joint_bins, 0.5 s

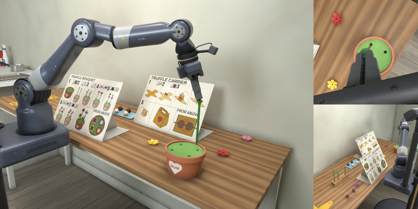R joints 69 55 27 7 80 158, 329 -631 290, 22 -23 -95, -73 -68 0, 5. Torso joints 501. Base. Camera -391 -1005 475, 76 59 -27, 61 -79 2

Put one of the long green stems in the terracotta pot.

128 133 136 128 115 126 0 128 128 128 128
